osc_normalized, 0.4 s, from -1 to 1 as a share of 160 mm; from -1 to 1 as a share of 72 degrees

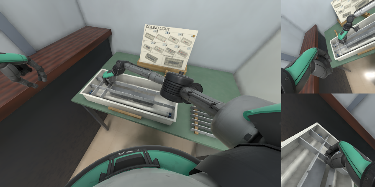R 592 107 87, 4 10 -99, 44 89 11, 0, tips 15 41 124, 24 56 125, 6 55 125, -10 43 56, -22 42 50. L 408 309 340, 0 0 -100, -94 35 0, 18, tips 15 -30 124, 24 -63 125, 6 -64 125, -10 -40 66, -21 -40 59. Base. Head -12 51. Camera 86 -15 593, 59 -13 -79, -20 -98 1

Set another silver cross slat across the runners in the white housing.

[0.000, 0.000, 0.000, 0.000, 0.000, 0.000, 0.71, 0.001, -0.060, 0.003, 0.001, 0.043, 0.001, 0.001, 0.049, 0.003, 0.001, -0.008, 0.010, 0.001, -0.013, 0.013, 0.000, 0.000, 0.000, 0.000, 0.000, 0.000, 0.62, 0.000, 0.000, 0.000, 0.000, 0.000, 0.000, 0.000, 0.000, 0.000, 0.000, 0.000, 0.000, 0.000, 0.000, 0.000, 0.000, 0.000, 0.000, 0.000, 0.000]
